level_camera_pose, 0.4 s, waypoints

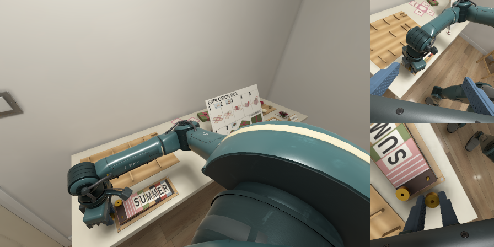R -246 517 207, 0 100 0, 27 0 -96, 24. L -280 233 66, 46 61 65, 87 -14 -48, 110. Base. Camera 570, 0 57 82, 100 0 0
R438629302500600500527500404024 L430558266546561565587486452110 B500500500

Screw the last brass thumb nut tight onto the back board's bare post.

R445630304500600500527500404014
